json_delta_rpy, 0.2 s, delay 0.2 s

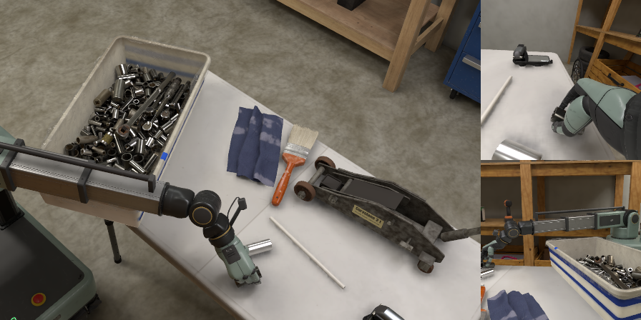R 826 385 772, 21 37 -91, 87 -50 0, 14, tips 15 27 124, 15 68 125, 6 44 68, -10 40 60. Camera 1198 -208 2061, -38 51 -77, 76 65 5

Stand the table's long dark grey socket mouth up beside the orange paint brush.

{"arm": {"position": {"x": -3.7, "y": -6.0, "z": 13.8}, "grip": 0.00, "middle": {"middle_x": 0.0, "middle_y": 0.0, "middle_z": -1.3}}}
